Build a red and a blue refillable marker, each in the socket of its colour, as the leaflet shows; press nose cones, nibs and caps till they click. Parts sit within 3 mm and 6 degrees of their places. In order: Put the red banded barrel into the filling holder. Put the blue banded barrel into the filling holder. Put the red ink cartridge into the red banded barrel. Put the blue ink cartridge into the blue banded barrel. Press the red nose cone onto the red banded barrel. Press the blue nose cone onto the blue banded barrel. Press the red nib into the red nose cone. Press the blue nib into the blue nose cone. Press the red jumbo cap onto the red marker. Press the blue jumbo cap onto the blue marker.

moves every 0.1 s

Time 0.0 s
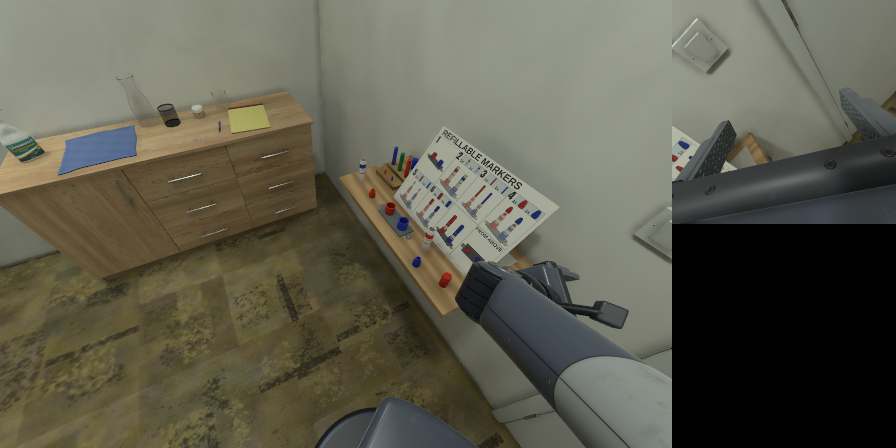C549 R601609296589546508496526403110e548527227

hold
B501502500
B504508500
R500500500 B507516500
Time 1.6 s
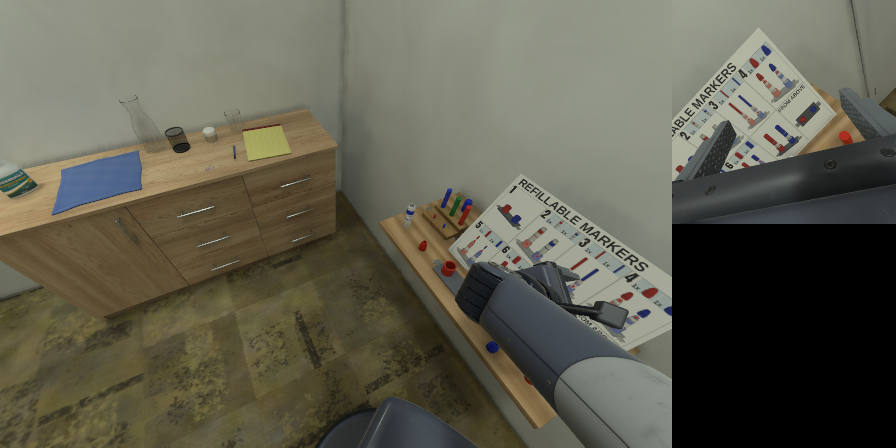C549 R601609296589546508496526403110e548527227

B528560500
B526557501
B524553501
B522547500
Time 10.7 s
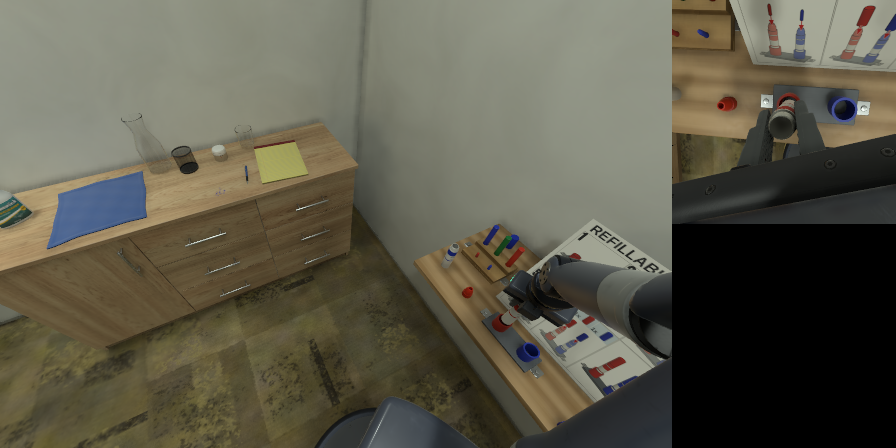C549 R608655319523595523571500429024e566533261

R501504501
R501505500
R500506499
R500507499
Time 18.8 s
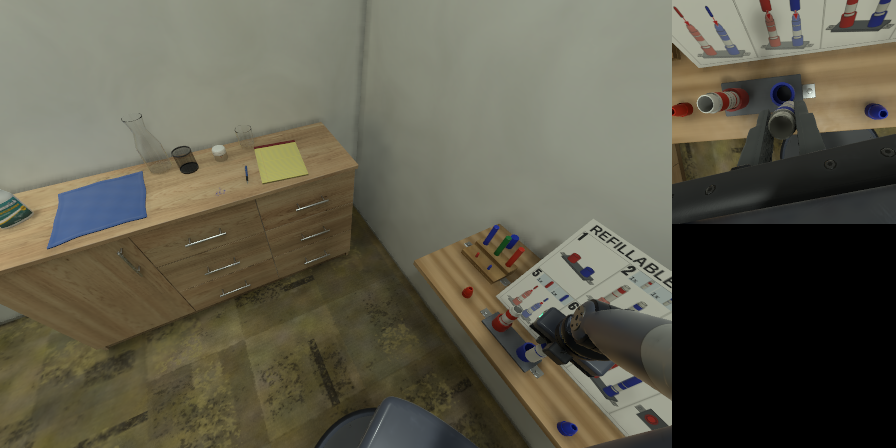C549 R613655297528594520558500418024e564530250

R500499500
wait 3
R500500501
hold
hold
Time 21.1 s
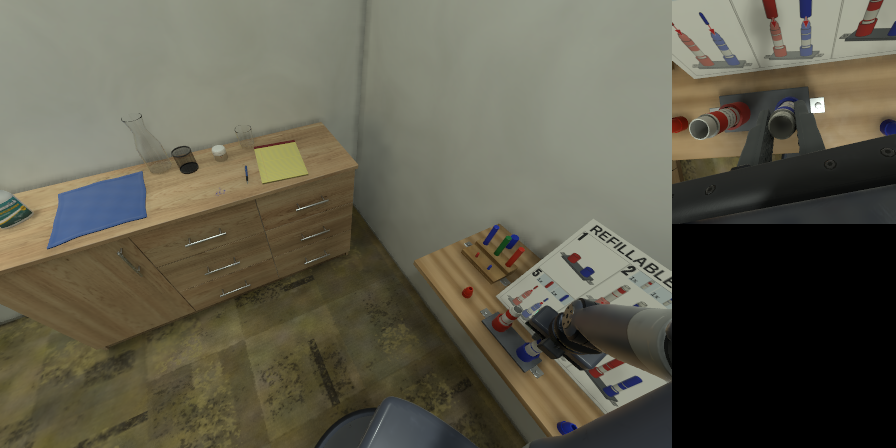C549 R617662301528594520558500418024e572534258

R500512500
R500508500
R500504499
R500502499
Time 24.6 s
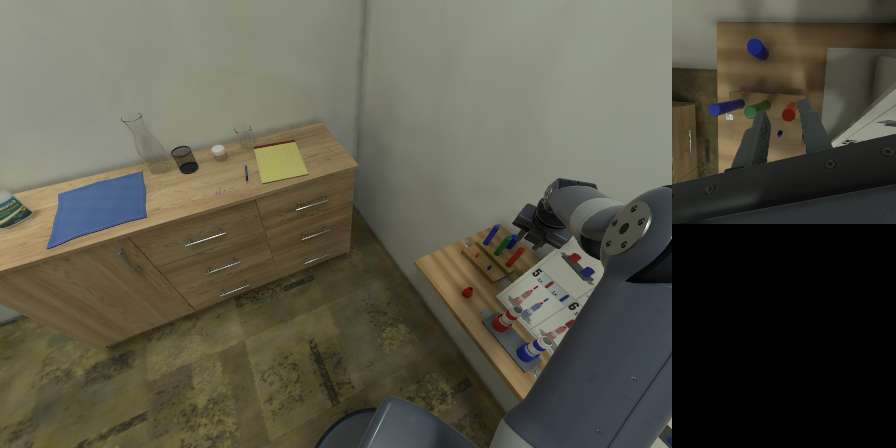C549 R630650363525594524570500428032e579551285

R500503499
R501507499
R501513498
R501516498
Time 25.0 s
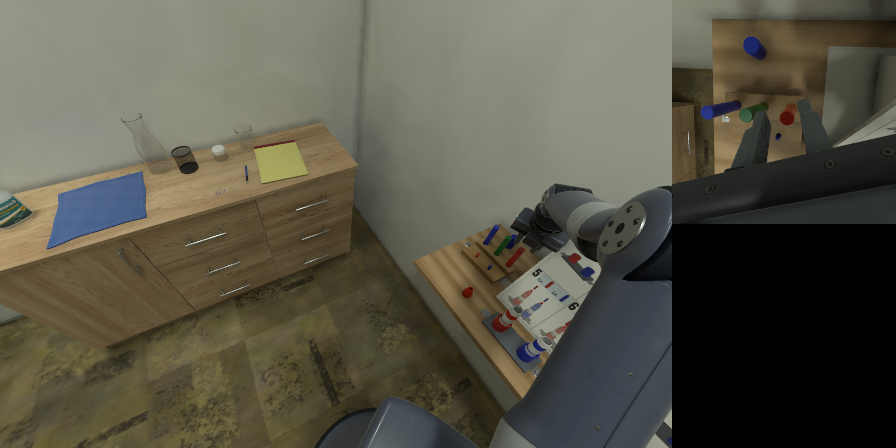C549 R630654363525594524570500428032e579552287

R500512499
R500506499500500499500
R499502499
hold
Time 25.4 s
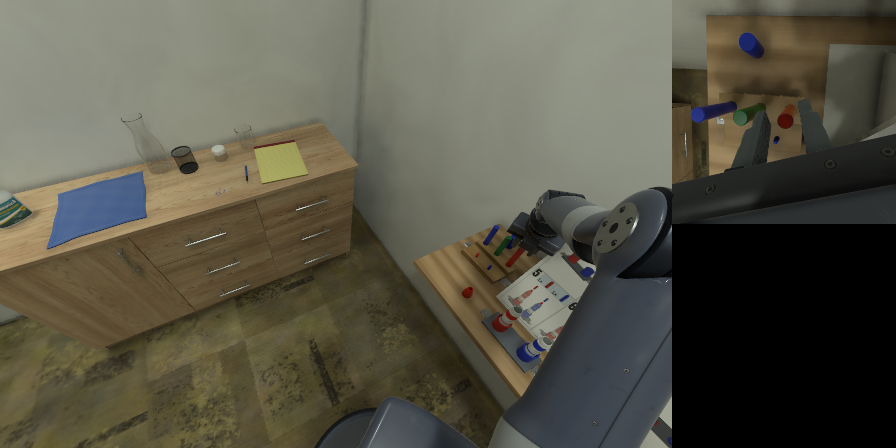C549 R630657363526594524570499428032e580554288

R500499499
R500499499500500500468
hold
hold
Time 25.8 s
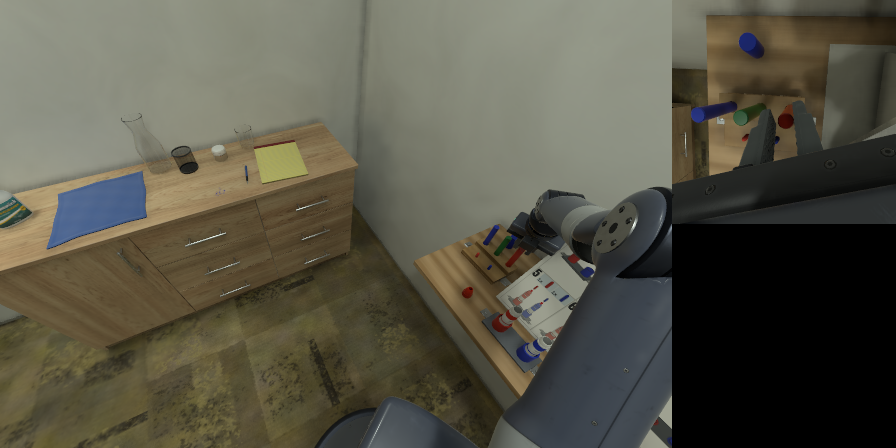C549 R630657363526594524570499428017e580554288

hold
hold
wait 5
R500499498
hold
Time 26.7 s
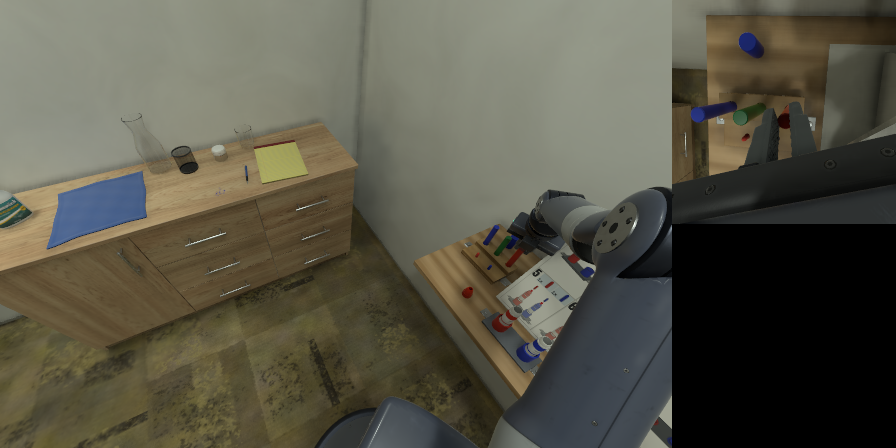C549 R630657363526594524570499428014e580554288

R500499498
hold
hold
R500491498
R500483498
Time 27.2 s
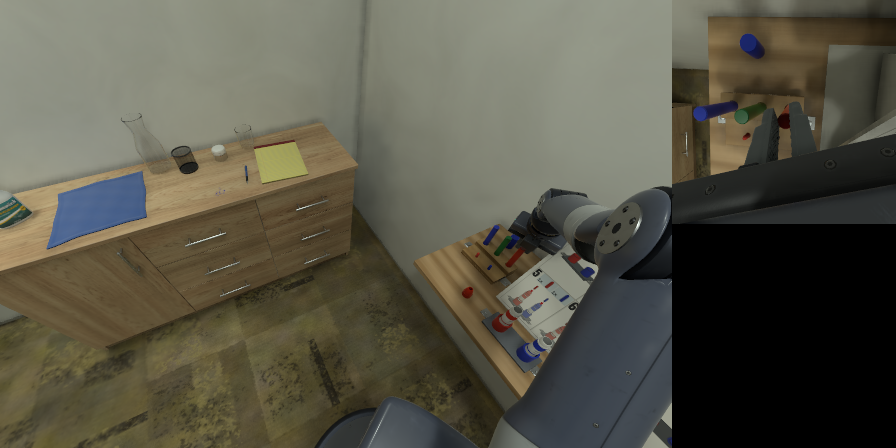C549 R630655363526594524570500428014e580553287

R500477498
R498473497
R492471488
R485470477
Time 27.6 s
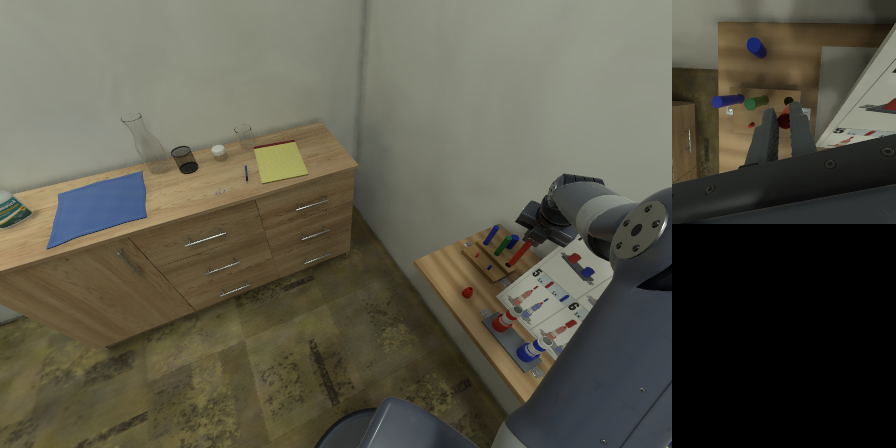C549 R628645360526594524570499428014e577548282

R480471466
R477473459500499501500
R476476456
R476479453
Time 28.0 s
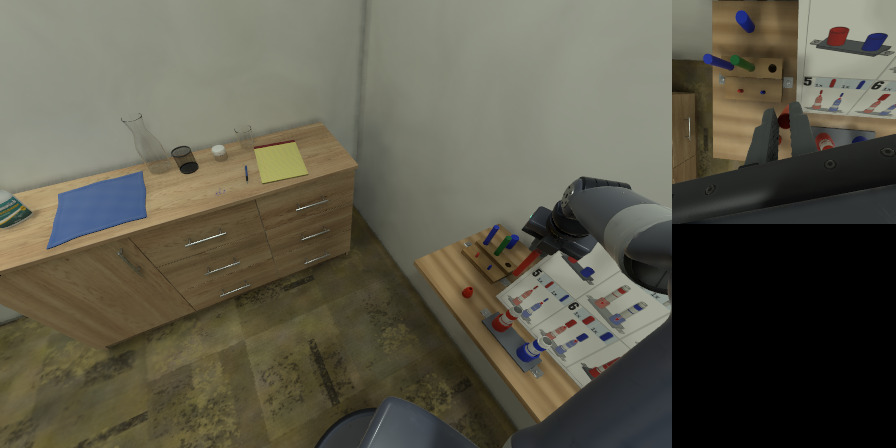C549 R618632342525593525570500429014e568536266

R477484451499499500500
R478488451
R480494452
R482500456
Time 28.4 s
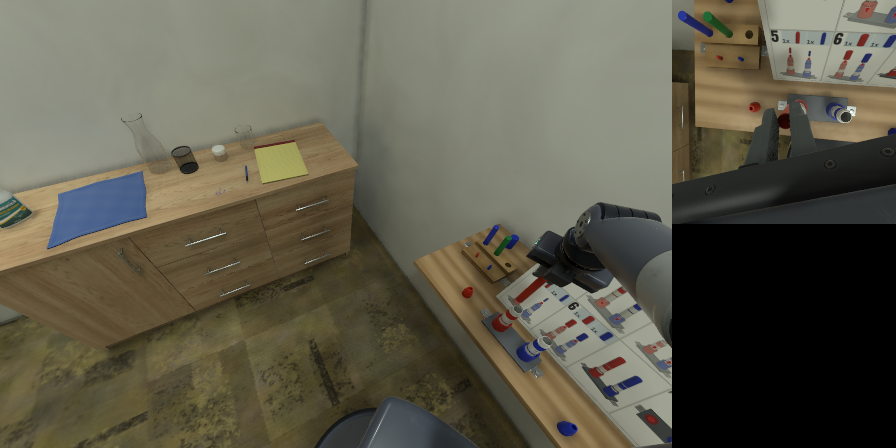C549 R610628324525593525571500430014e557528248

R487503469
R493503482
R498502493
R499500498
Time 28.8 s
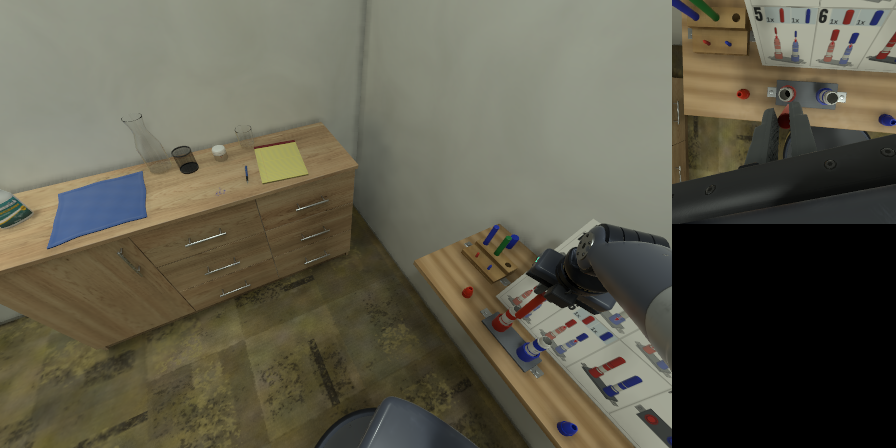C549 R606629315525594524571499430014e553527241

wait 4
R501500500
hold
hold
hold
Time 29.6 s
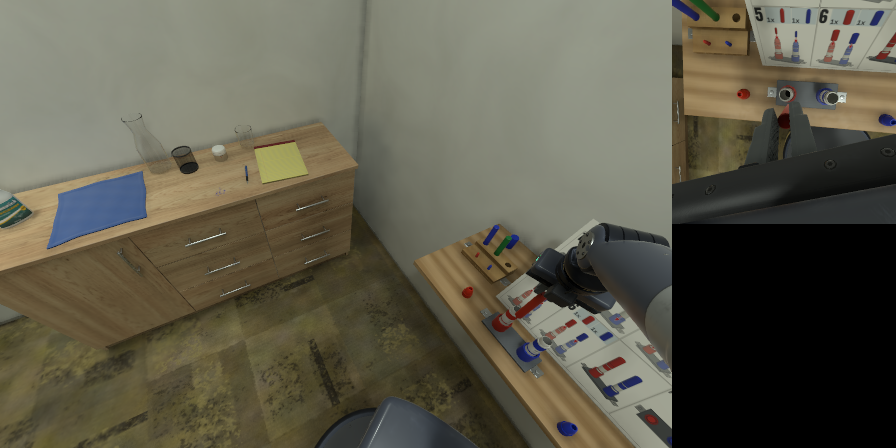C549 R606629315525594524571499430014e553527241

R503500503
R505501507
R507501510
R507501510
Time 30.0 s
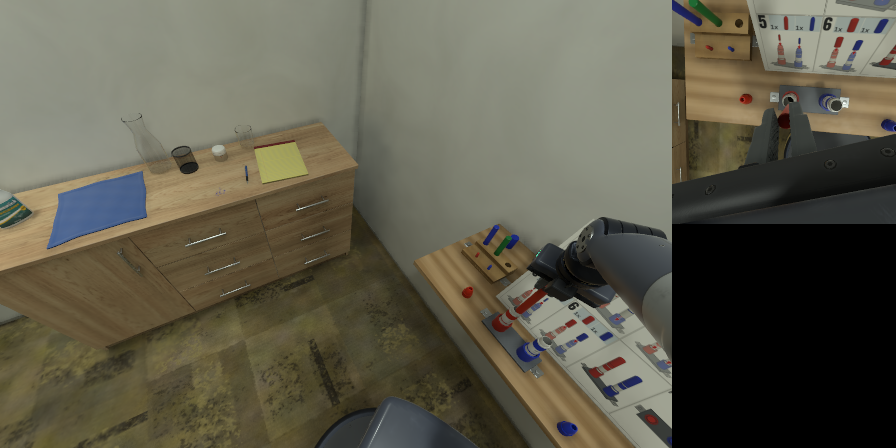C549 R608629318525594524571499430014e555528244

R505502507
R503503503
R502503501
R501504500
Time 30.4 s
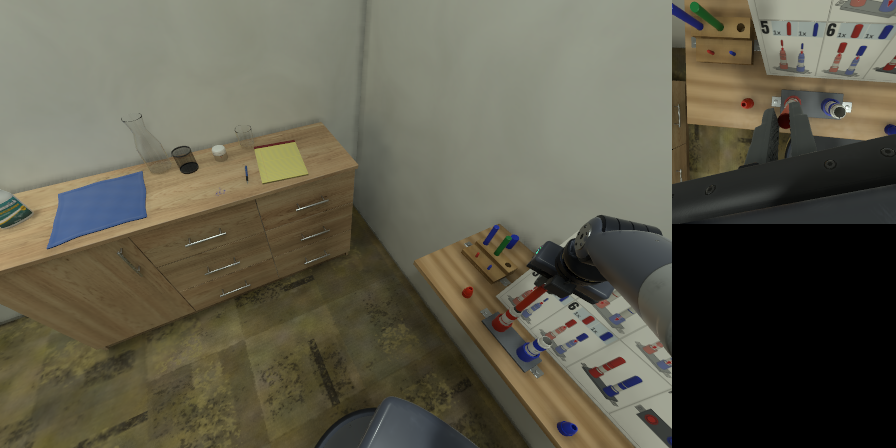C549 R609631320525594524571499430014e557528246

R500506499
R500508499
R500514499
R500521499
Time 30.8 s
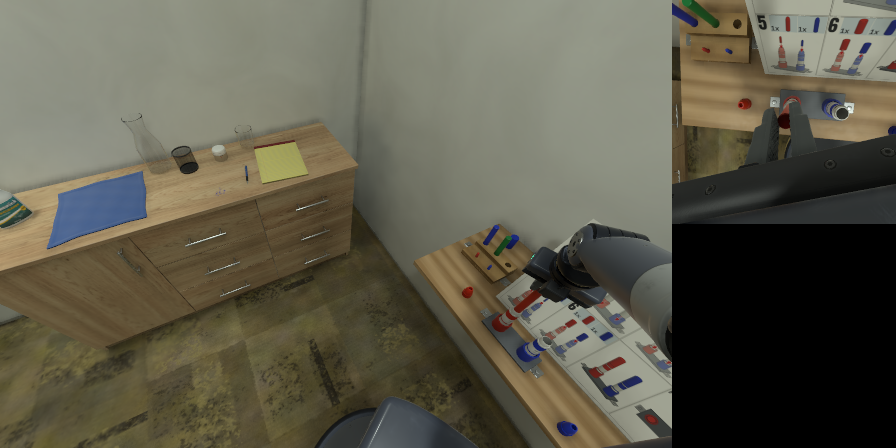C549 R609636320525594524571499430014e558529248

R500528500
R500533500
R500535499
R500531499
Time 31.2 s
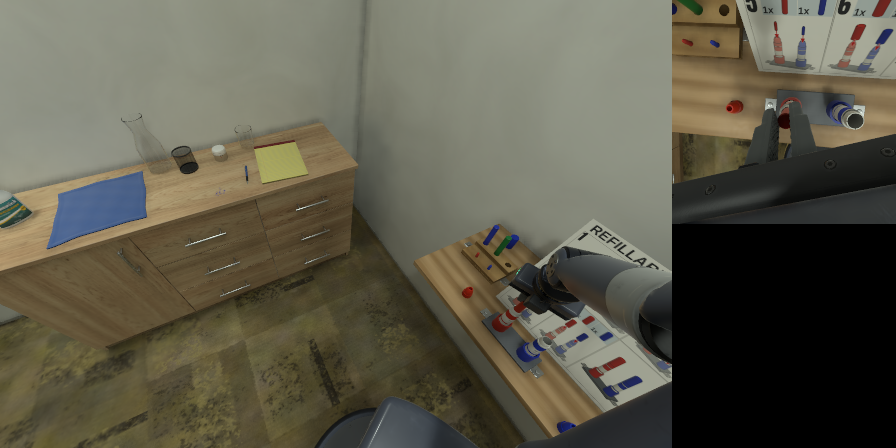C549 R609651320525594524571499430014e564532257

R500522499
R500513499
R500508499
R500505499
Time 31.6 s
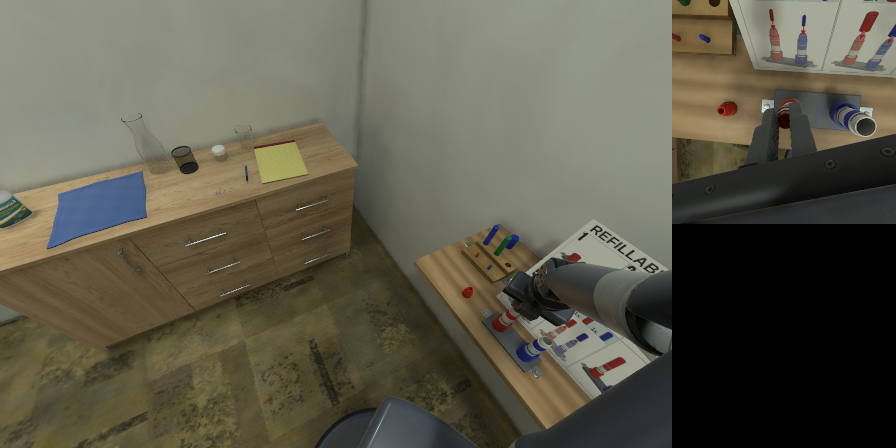C549 R609656320525594524571499430014e567534262

R500502499499500500500
hold
hold
hold
R500501499500500500516
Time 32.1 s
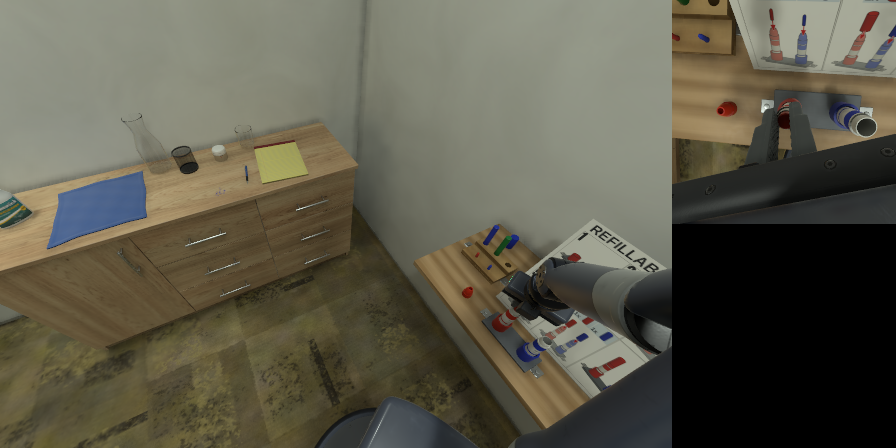C549 R609656320525594524571499430014e567534262

hold
hold
hold
hold
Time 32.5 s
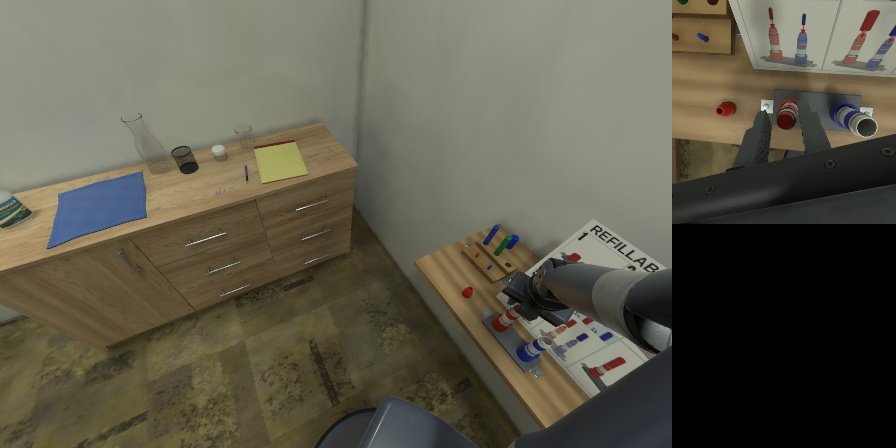C549 R609657320525594524571499430030e567534262

hold
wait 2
R500493499
R500487501
R502485509500499500500
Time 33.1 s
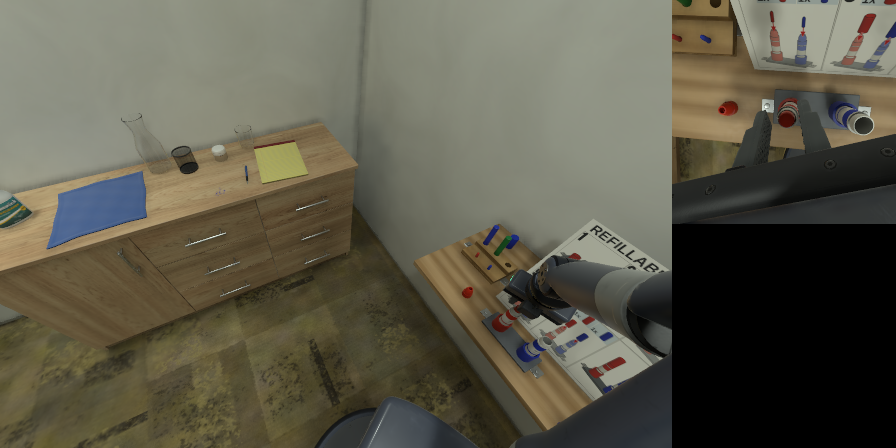C549 R609654320525594524571499430030e566533261

R504486521
R506490536500499500500
R508493546500498500500
R509496551501497500500
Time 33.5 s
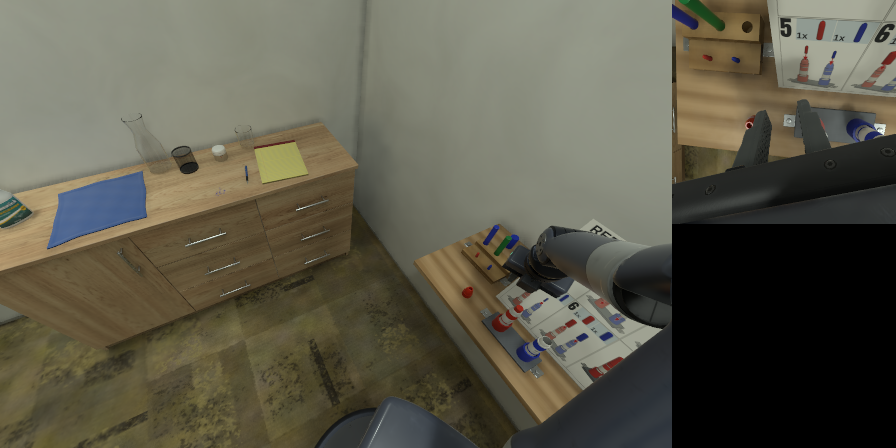C549 R611650332525594524572499431030e567536267

R510497552501498500500
R510498553501498500500
R509498553501497500500
R509498552501497500500
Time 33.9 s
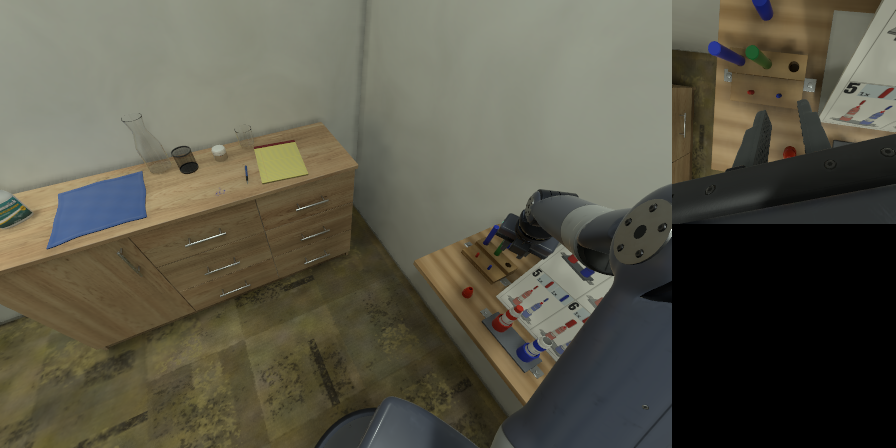C549 R615649355524594525575499433030e572544280

R509499551501498500500
R509501548501498500500
R507501542
R505501528501499499500
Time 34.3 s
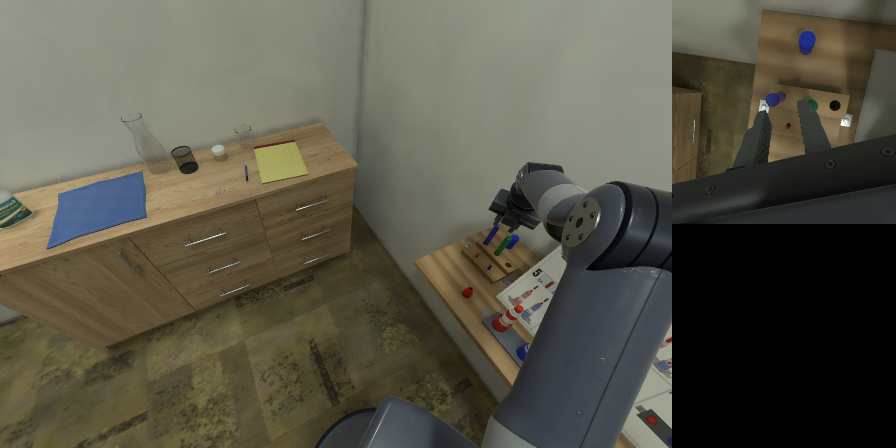C549 R619649377523594526577500436030e575557294

R503501514
R501500505
hold
hold
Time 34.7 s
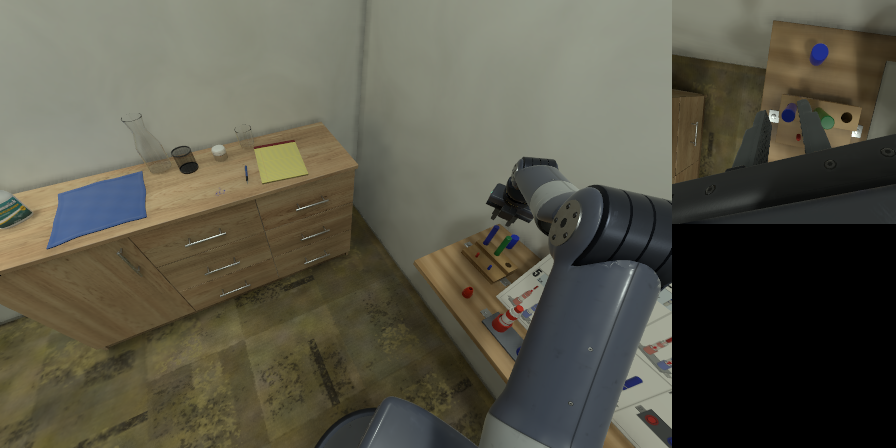C549 R620650383523593527577499436030e576560296

hold
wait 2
R501499498
hold
R500498498
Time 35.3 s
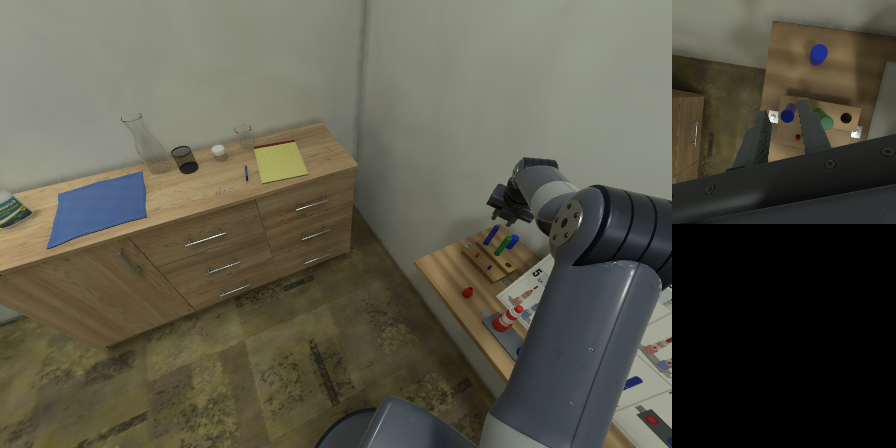C549 R620650383523593527577499436030e576560296

hold
hold
R500503499
R500507499
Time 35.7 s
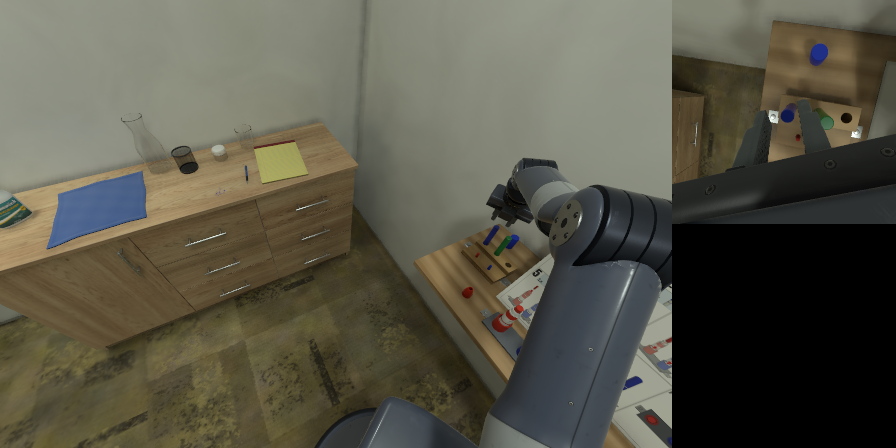C549 R620651383523593527577499436030e576560296

R500513499
R500515498
R500512498
R500506499
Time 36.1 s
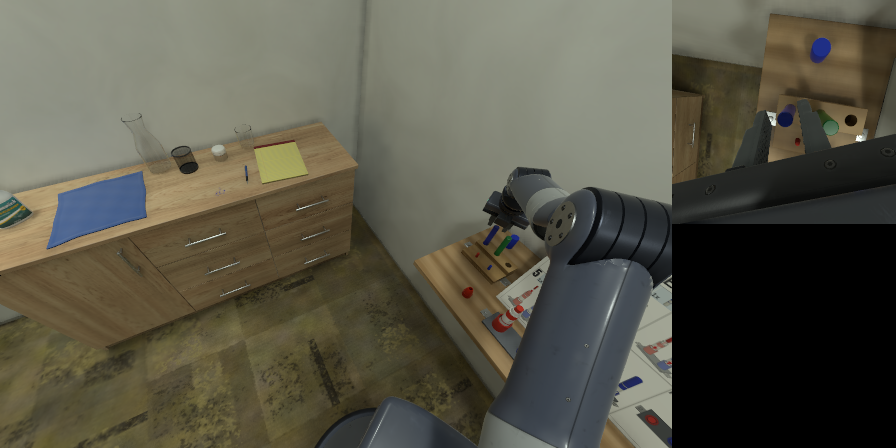C549 R620657383523593527577499436030e576562298

R500502499
R500500499
R500499499500500500470
hold
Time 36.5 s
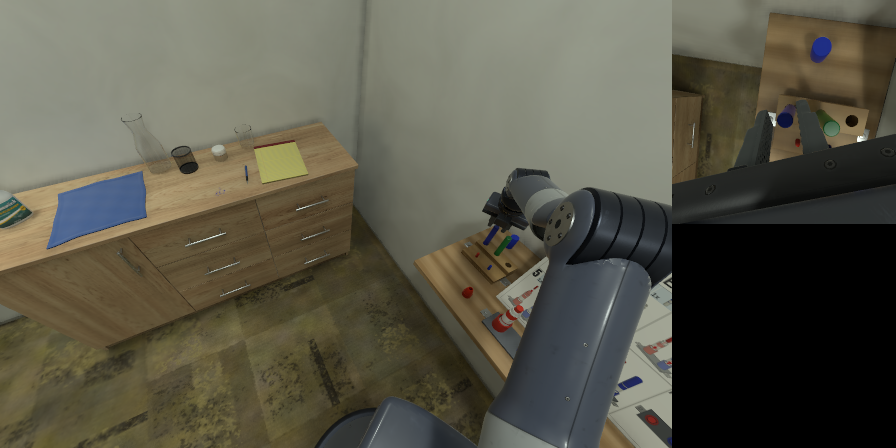C549 R620657383523593527577499436023e577562298

hold
hold
hold
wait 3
R500492498
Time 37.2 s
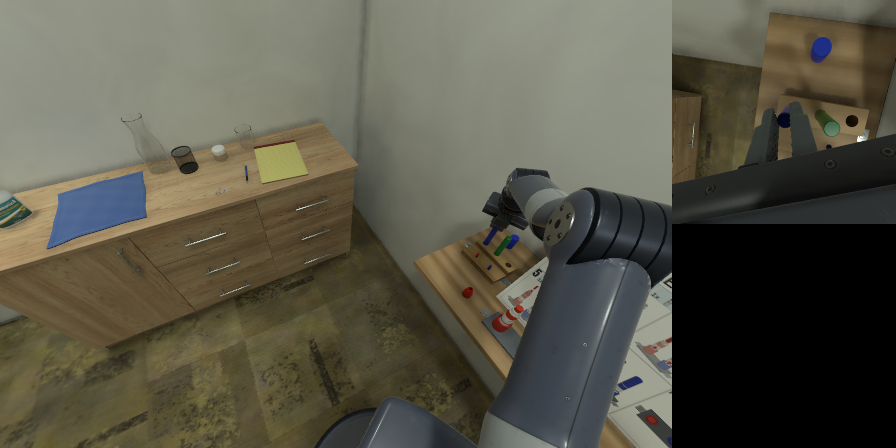C549 R620657383523593527577499436015e577562298

R500484498
R500478499
R499475497
R495476488
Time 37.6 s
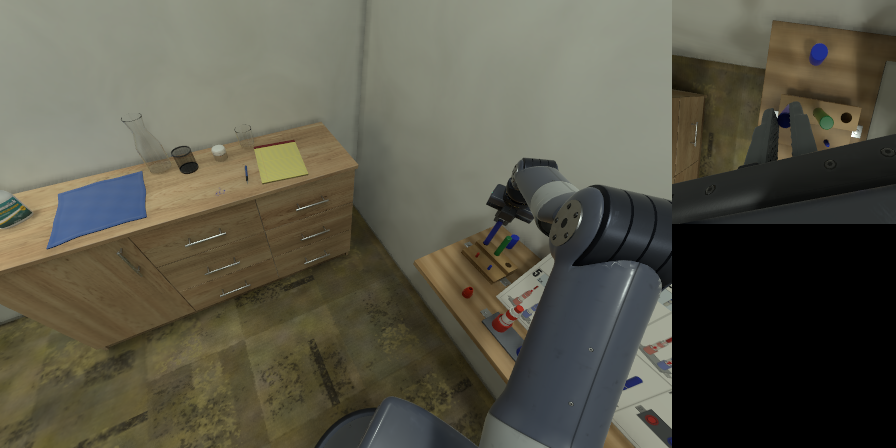C549 R620650383523593527577499436015e575559295

R489479477500502501500
R486480464500503501500
R486480454500504500500
R489481449500505500500
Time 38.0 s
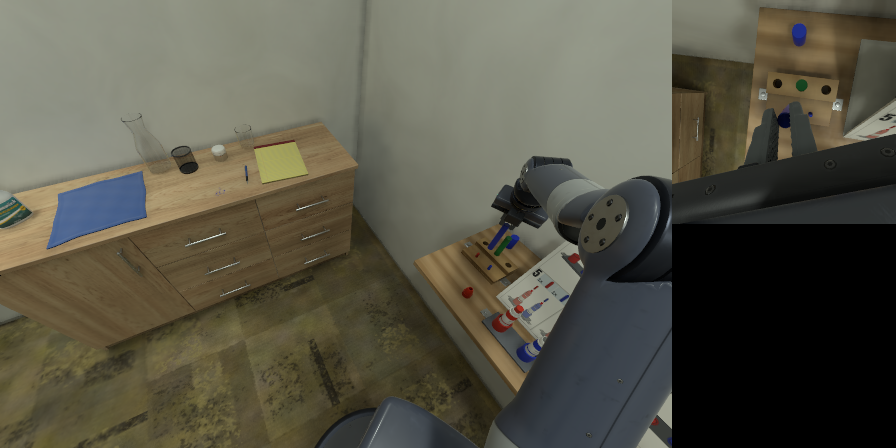C549 R615640369524593527575500433015e570546283

R493483448499505500500
R498483447499505500500
R502483446499505500500
R506485446500506500500
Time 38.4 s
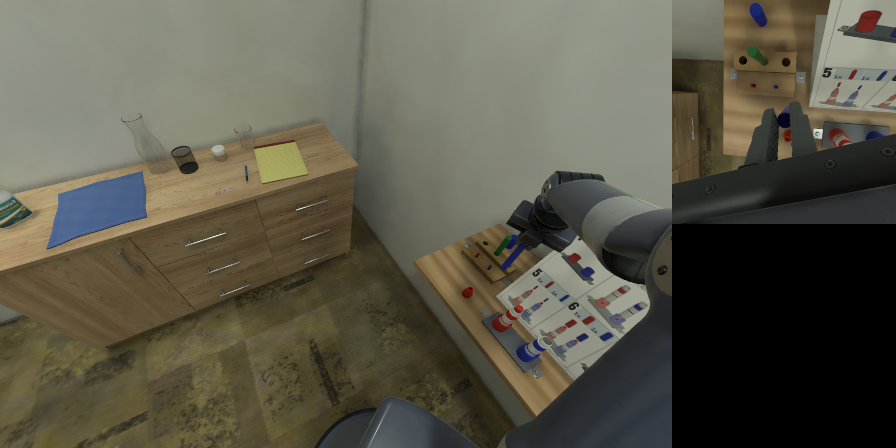C549 R613632346526593525570500428015e565535266

R509487447500506500500
R510488446499505501500
R509490446499505501500
R506494445499506500500
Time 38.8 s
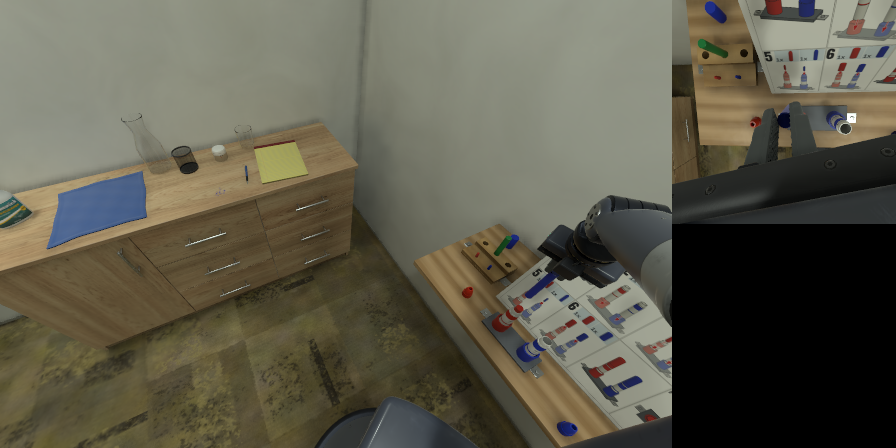C549 R616628326527593523564500423015e560529250

R502498445499505499500
R495502449500504500500
R491505456500503500500
R491505469499502500500
